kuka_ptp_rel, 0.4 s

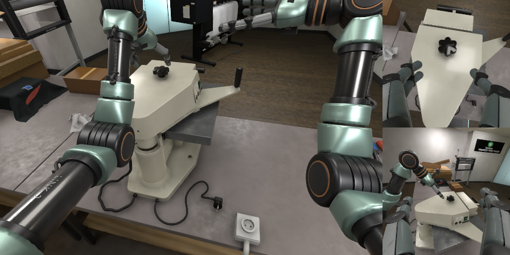R joints 71 -6 73 63 -85 49, 670 26 676, 32 93 -17, 94 -30 13, 126, tips 0 -75 145, 12 73 147, -12 74 147. L joints 69 5 77 0 -111 93, 720 292 522, 58 7 -81, 12 -99 0, 93, tips 0 56 146, 12 -54 147, -12 -54 147. Torso joints 805. Camera 138 20 775, 73 17 -66, 22 -97 0

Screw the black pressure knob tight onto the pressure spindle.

END
